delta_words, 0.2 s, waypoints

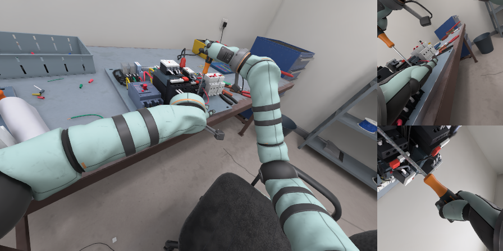R 87 89 514, -27 -4 96, -95 -15 -27, 0, tips 31 65 77, 15 33 53, 5 34 54. L 115 310 358, 25 94 23, -21 28 -94, 25, tips 47 -87 63, 22 -121 81, 3 -129 86. Base. Head -28 15. Camera 317, 16 65 74, 97 -23 0

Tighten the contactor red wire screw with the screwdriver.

R right 6 down 3 away 1 tipaway 1 cw 8 tipleft 1t498504496i501505494m501504496 L down 1 away 1 tipaway 0t501500500i500500500m500500500 B500500500 E500501
